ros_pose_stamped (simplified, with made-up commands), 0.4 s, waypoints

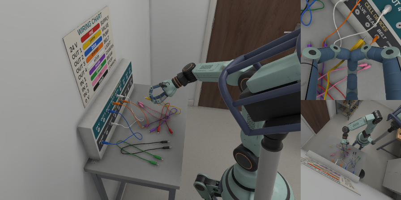R 498 -52 159, 67 46 -58, 61 -79 7, 1, tips 0 -9 134, 7 3 130, -6 7 135. Base. Camera 131 664 829, 35 -68 -64, -89 -45 -2
pose: {position: {x: 0.4983, y: -0.0525, z: 0.1592}, orientation: {x: -0.837, y: -0.301, z: -0.441, w: 0.118}}
gripper: {position: 0.0008}
thumb: {thumb_x: 0.0000, thumb_y: -0.0087, thumb_z: 0.1335}
index: {index_x: 0.0072, index_y: 0.0030, index_z: 0.1301}
middle: {middle_x: -0.0056, middle_y: 0.0067, middle_z: 0.1349}
base: {forward: 0.0000, left: 0.0000, turn_left: 0.000}

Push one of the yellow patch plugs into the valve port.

pose: {position: {x: 0.5542, y: 0.0244, z: 0.0965}, orientation: {x: -0.890, y: -0.262, z: -0.341, w: 0.150}}
gripper: {position: 0.0000}
thumb: {thumb_x: 0.0000, thumb_y: -0.0008, thumb_z: 0.1276}
index: {index_x: 0.0028, index_y: 0.0016, index_z: 0.1274}
middle: {middle_x: 0.0053, middle_y: -0.0029, middle_z: 0.1252}
base: {forward: 0.0001, left: 0.0001, turn_left: 0.000}
